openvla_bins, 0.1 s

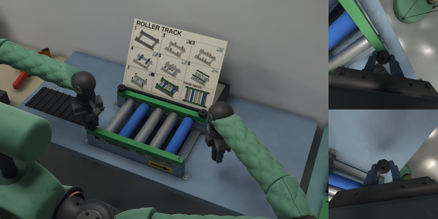R 192 167 1558, 2 72 69, 30 66 -69, 34. L -288 56 1681, 1 72 69, -94 24 -24, 34. Base. Camera 1322, -1 -72 -69

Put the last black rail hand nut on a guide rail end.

119 126 126 128 116 117 0 128 128 128 128 128 128 57 128 128 128
